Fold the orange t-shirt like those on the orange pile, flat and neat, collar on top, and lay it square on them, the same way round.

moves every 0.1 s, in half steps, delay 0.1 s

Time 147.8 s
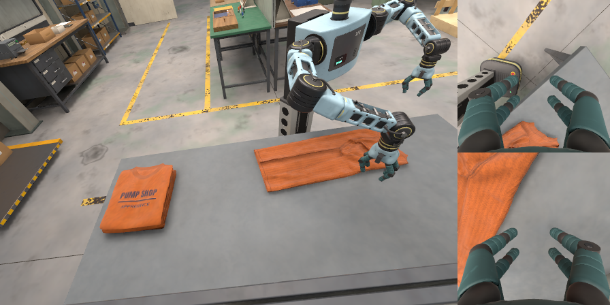C546 R620678382502600499570497429049t519468631i519532631m481533631r481467631e549595398 L724679504500600500574500432047t519532631i519469631m481469631r481531631e712598575

R519506574501472494500 L483504479500488500500t500499500i500502500r500498500
R519506574501470494500 L483504477500486500500t500499500i500501500r500499500
R520508576499468494500i500499500m500499500e514498500 L482506475500486500500t500499500m500502500r500498500
R521510574499466492500 L482506475500486500500t500499500m500501500r500499500
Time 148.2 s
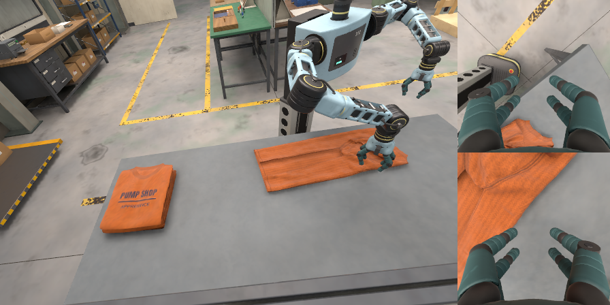C546 R623679393505600499579495439049t519468631i519532631m481533631r481468631e549596398 L721679501500600500578500437045t519531631i519470631m481469631r481530631e714598572

R523512574499466492500 L482506473498486500500t500499500i500501500m500502500r500498500
R521514572499466492500 L480504473498484500500i500501500m500501500r500501500
R521514570499464492500t500501500 L480504473500484500500t500499500m500502500r500498500
R520516568499464492500 L478506472500484500500t500499500m500500499r500501500
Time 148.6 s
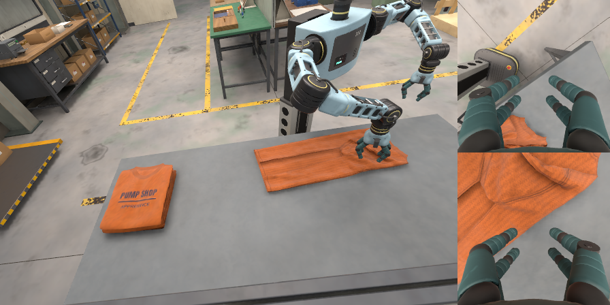C546 R628682406510600500590491457048t519468631i519532631m481532631r481468631e553597397 L718681496500600500583500445043t519530631i519471631m481471631r481529631e717599567

R520518564499464492500 L480506473500484500500t500499500i500501500m500502500r500498500
R519520562499464492500 L478506470500484500500t500499500m500499500r500499500
R518520555499464492500m500499500r500501500 L478506470500484500500t500499500i500501500m500501500r500498500
R518522553499464492500e529506498 L478506472500484500500t500499500m500500501r500499500
